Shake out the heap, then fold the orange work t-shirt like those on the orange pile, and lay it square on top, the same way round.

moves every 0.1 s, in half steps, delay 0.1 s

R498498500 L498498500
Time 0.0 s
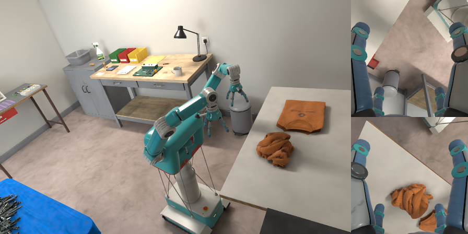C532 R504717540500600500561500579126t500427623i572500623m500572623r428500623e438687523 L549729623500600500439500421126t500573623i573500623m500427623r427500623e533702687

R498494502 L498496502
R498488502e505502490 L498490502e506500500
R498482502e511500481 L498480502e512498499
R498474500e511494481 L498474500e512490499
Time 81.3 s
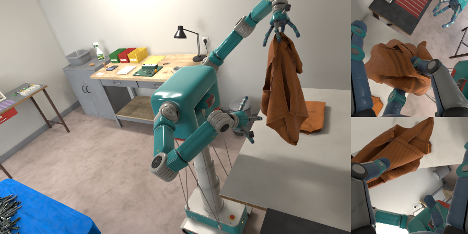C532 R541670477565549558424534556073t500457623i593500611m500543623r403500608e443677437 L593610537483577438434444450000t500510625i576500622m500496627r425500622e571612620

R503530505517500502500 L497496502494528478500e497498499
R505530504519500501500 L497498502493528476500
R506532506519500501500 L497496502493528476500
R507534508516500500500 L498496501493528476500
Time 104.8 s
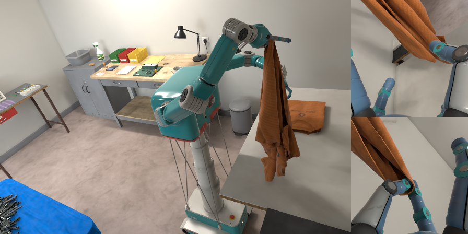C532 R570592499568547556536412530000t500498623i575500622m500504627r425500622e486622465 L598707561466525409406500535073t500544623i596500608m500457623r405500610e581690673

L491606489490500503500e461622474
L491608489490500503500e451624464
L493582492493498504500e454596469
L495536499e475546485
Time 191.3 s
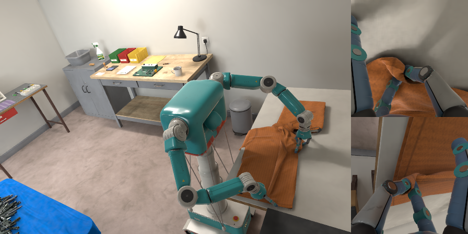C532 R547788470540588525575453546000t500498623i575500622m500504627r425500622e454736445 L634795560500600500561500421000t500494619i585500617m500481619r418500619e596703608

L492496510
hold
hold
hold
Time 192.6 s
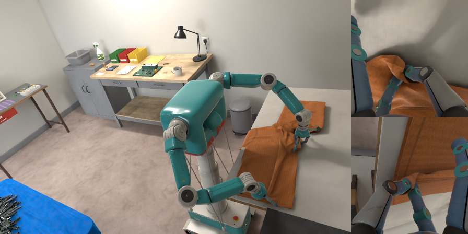C532 R548787470540588525575453546000t500498623i575500622m500504627r425500622e455736444 L632792561500600500561500421000t500494619i585500617m500481619r420500620e597699610

R509480495 L495456503500498500500e504460507
R510480494 L497454502
R512480493 L497452499r501500500
R516476491499502498500 L497448499498500497500
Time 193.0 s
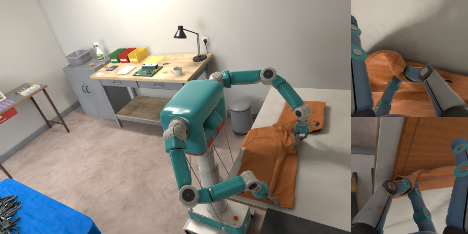C532 R550784468540588525575453546000t500498623i575500622m500504627r425500622e457734444 L632783562500600500562500422000t500494619i585500617m500481619r422500621e598690612

R519474489501504497500 L500440500495500491500r502500501
R522470487502506496500 L500432500494500490500r503500501
R529464486501506495500 L501426497494500490500
R534462483501506495500 L501422497495500491500
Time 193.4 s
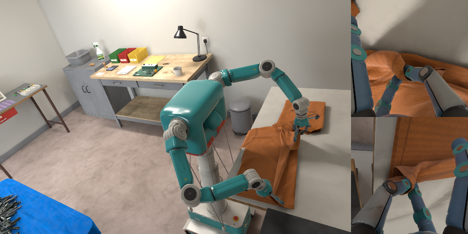C532 R556777465543587524576451543000t500498623i575500622m500504627r425500622e460732443 L632769561507600496562492422000t500494619i585500617m500481619r425500622e598679617

R536462479502506496500 L503422498495500491500
R538462478502506496500 L502424496494500490500
R539464480502504496500 L502430496494500490500
R539468480501504495500 L505436497494500490500
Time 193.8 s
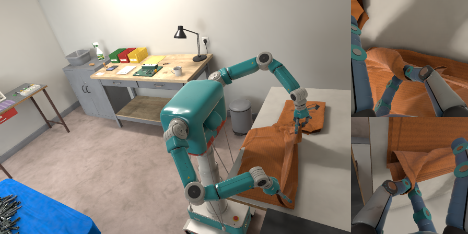C532 R563771461546585524576448539000t500498623i575500622m500504627r425500622e465730443 L633755560513599492562485423000t500494619i585500617m500481619r425500622e597670620

R538472478501506495500 L505446497495500491500
R537480481502506496500 L504460495495500491500
R536486482502506496500 L506472494494500490500e492478502
R534492483501506495500 L509488495495500487500
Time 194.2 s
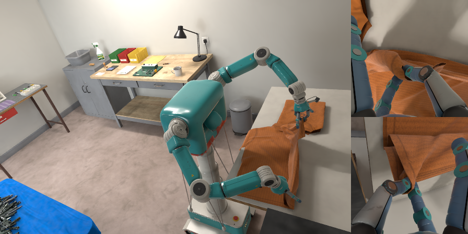C532 R573766456550583524576445535000t500498623i575500622m500504627r425500622e474728444 L634745559521597487560477424000t500495619i585500617m500482619r425500622e595662624

R531496482502508492500 L512498493494500485500
R529500483502508492500 L518506487491500484500
R529500486502508492500 L523508484489500485500
R530502485502508492500 L528512481491500484500
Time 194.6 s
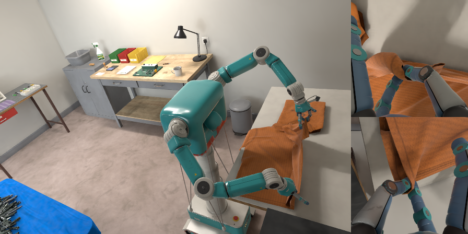C532 R580766452556580522574440530000t500498623i575500622m500504627r425500622e478729446 L639746556532593481557466425000t500495619i585500617m500482619r425500622e594662623

R530502485502508492500 L532516479491500484500t500478480
R528502484502508492500 L535520477491500484500
R527504487502508492500 L538520478491500484500
R527506487503510494500 L536520479490500483500
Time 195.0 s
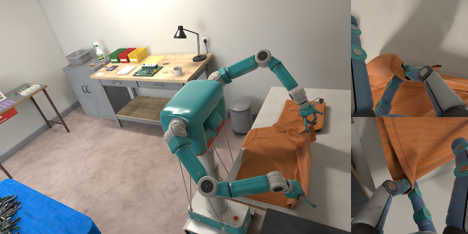C532 R587768449562576520572435524000t500498623i575500622m500504627r425500622e482730449 L647750551542587476552455428000t500495620i585500617m500482619r425500622e595666618

R527506487503508494500 L534520478491500484500t500478479e509538488
R526504485500508493500 L534520478491500484500
R525506488500508493500 L533524481491498484500
R525508488500508493500 L528524484490500487500
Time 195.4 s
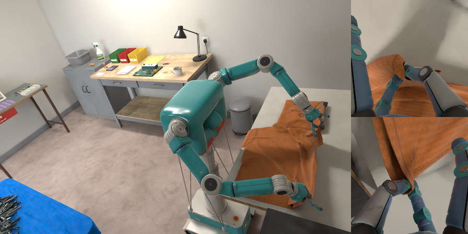C532 R593769446566573518570432519000t500498623i575500622m500504627r425500622e487730452 L655755546552580470546444431000t500495620i585500617m500482619r425500622e597674614

R522510487501508495500 L523526484491500489500
R523510489501506497500 L524526486493500488500
R523514489500506496500 L523528484493500488500
R522518487500508496500 L524534486493498488500
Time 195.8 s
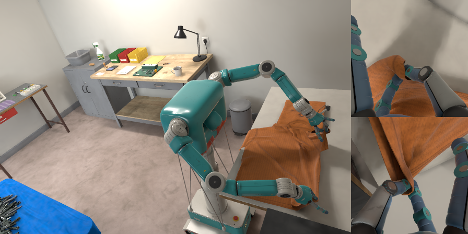C532 R599773443569570515569429515000t500498623i575500622m500504627r425500622e492730455 L661762542558573466541437434000t500495620i585500617m500482619r425500622e597682611

R521520488501508497500 L524536486493498488500
R522520490501506495500 L525536488493500488500
R522524490501506495500 L522538487493500488500
R522524490500508496500 L521542488493500488500
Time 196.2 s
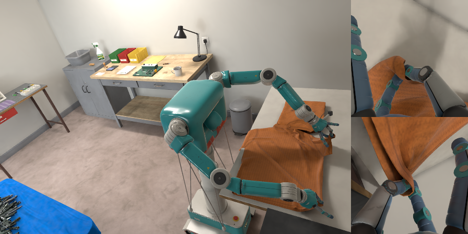C532 R604778440572568512567427511000t500498623i575500622m500504627r425500622e499730461 L667770539565566462535430438000t500495620i585500617m500482619r425500622e597695607

R518522492 L519540489494500490500
R509514495499504498500 L511524496496500493500
hold
hold
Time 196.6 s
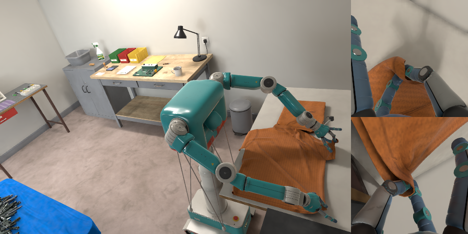C532 R607782439574567510566426509000t500498623i575500622m500504627r425500622e504728465 L670776537568562460532427440000t500495620i585500617m500482619r425500622e596704606

R498496501
hold
hold
hold
L498496501
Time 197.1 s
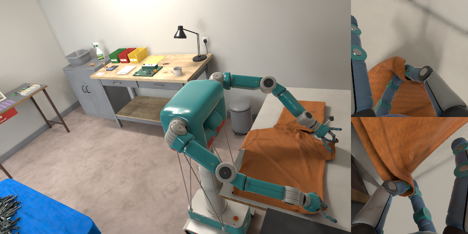C532 R607782439574567510566426509000t500498623i575500622m500504627r425500622e504728465 L670776537568562460532427440000t500495620i585500617m500482619r425500622e596704606

hold
R498494501
hold
hold
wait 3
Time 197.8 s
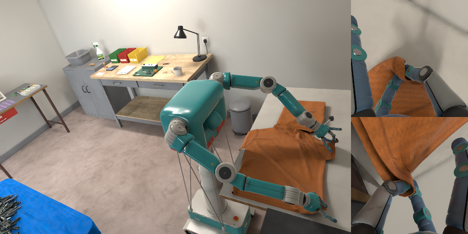C532 R607781439574567509566426509000t500498623i575500622m500504627r425500622e504728465 L670776537568562460532427440000t500495620i585500617m500482619r425500622e596704606

hold
hold
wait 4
R493490500501496502500 L493482504502500503500e503476498
R486484499500492504500 L487468505504500507500e506458503
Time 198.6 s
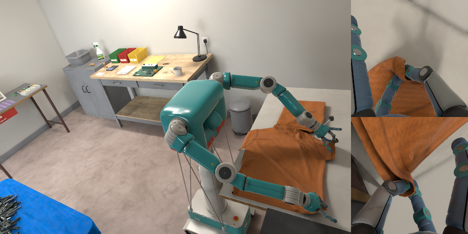C532 R606781439573568510567426510000t500498623i575500622m500504627r425500622e504728464 L669775537567563461532427439000t500495620i585500617m500482619r425500622e596702606

R485478502499492505500 L482460508504500507500e509450507
R484482505 L475464512505500509500
R484482509499496503500 L472464512505500509500
R482484508500494504500 L470466513505500509500
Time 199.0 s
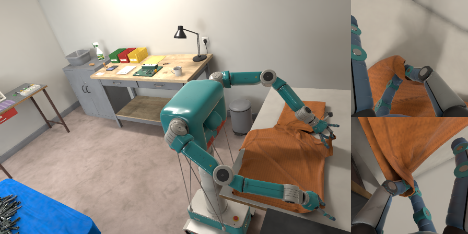C532 R603778439570570513569428513000t500498623i575500622m500504627r425500622e499728460 L664768539563568463537432437000t500495620i585500617m500482619r425500622e597691608

R483484510499494505500 L469468514505500509500
R483486510499496505500 L470470515505500509500
R481486511499496503500 L467472515505502509500
R480486509499494503500 L465474516505502509500e497458511
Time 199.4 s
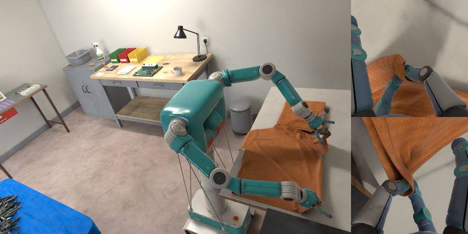C532 R600775442567572515571431516000t500498623i575500622m500504627r425500622e495729457 L658762543559573466541436435000t500495620i585500617m500482619r425500622e598682612

R480486509499494505500e484496484 L464476514505500509500
R480488509499496505500e484494484 L465478516505500509500
R481490511498496504500 L463480517508500509500
R479492512499494505500 L463484519508500509500
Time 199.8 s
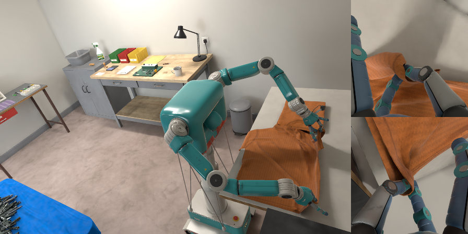C532 R596773444564575517572434520000t500498623i575500622m500504627r425500622e491729454 L650759546554578469545442432000t500495620i585500617m500482619r425500622e597673614

R481492511500494504500 L461484516505500509500
R481492511499496503500 L462488518505500509500
R479492512498496504500 L462490518505500509500
R478494510499494505500 L462492518505500509500
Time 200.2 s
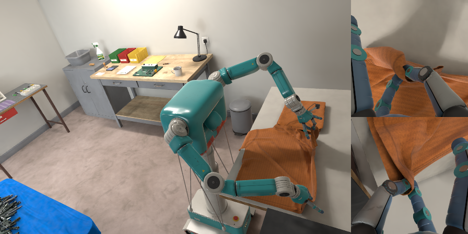C532 R591772446561577518574436523000t500498623i575500622m500504627r425500622e488729452 L642757550548583472549448430000t500494620i585500617m500482619r425500622e596668618

R480496509500494504500 L462492518505500509500
R481496511499496503500 L460496519505500509500
R479496512498496504500 L460500519505500509500e495484507
R479498512499494505500 L461502516505500509500
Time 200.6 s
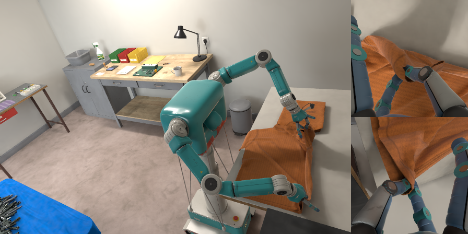C532 R587772448558579520575439526000t500498623i575500622m500504627r425500622e485729450 L634757554543587475552454428000t500494620i585500617m500482619r425500622e595665620

R479500512499494505500 L461504516505500509500e502500515
R481500511498496504500 L463506519e506510526
R481502511498496504500 L463508519502500503500
R481502511499494505500 L462510518502500503500
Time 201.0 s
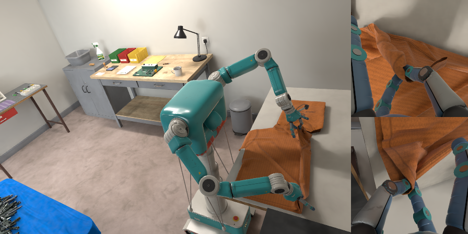C532 R583773451554581521576442530000t500498623i575500622m500504627r425500622e482730449 L625759558539589478554458427000t500494620i585500617m500482619r425500622e596666624

R480502509 L463512517502500503500
R480504509499496503500 L463516517503500505500
R481506511498494504500 L465518516
R483506510499494505500 L467520515502500503500
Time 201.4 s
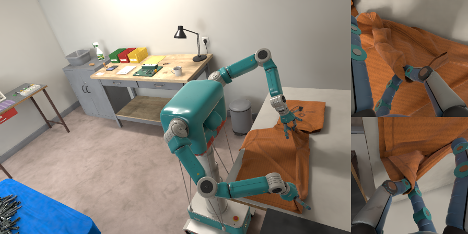C532 R580774452552583522576444533000t500498623i575500622m500504627r425500622e480730448 L619762561537591479555461426000t500494620i585500617m500482619r425500622e596666626

R483506510499496505500 L468522516502500503500
R483508510498496504500 L470522515502500503500
R482510508498494504500 L470526513502500503500
R482510508498494504500 L470528513503500505500e504514495
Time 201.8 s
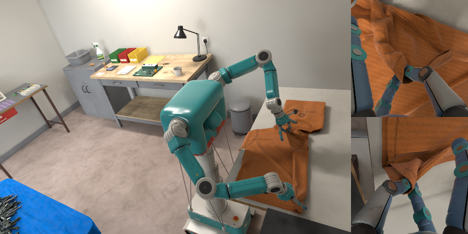C532 R576777455547585522577448537000t500498623i575500622m500504627r425500622e478731447 L611769564534592480556463426000t500494620i585500617m500481619r425500622e597670626

R484510509498496504500 L472528512e504514495
R486510508498496504500 L475530512502500503500e505518497
R486510508498494504500 L477530511502500503500e505524493
R486512508499494505500 L478532510502500503500
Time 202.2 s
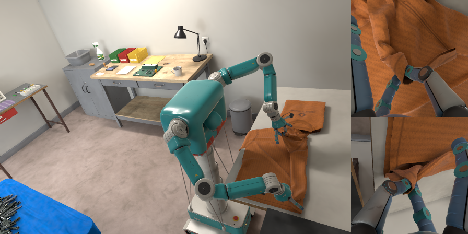C532 R573780456544587523577451541000t500498623i575500622m500504627r425500622e476732447 L606776566532593482557466425000t500494620i585500617m500481619r425500622e598674625

R486514508499496505500 L480534509502500503500
R486516508498496504500 L482534508502500503500
R488516507498494504500 L485534506502500503500
R489514504498494504500 L485536506502500503500
